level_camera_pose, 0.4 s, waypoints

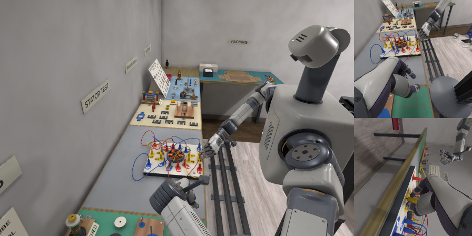R 153 701 863, -80 60 3, -9 -6 -99, 6, tips 16 32 124, 15 61 125, 7 45 63, -11 43 56, -22 41 51. L 80 588 475, 49 87 9, 18 0 -98, 8, tips 15 -31 125, 15 -63 125, 6 -43 74, -10 -40 66, -21 -39 59. Base. Camera 744, 2 48 88, 100 -3 0
R538675466420560503491494401006t500500500i500500500m500500500r500500500l500500500 L520647369549587509518500402008t500500500i500500500m500500500r500500500l500500500 B500500500

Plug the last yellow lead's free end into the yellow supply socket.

R537673465423564505492498400006i500501500m500499505r501497505l501499503 L520647369549587509518500402007
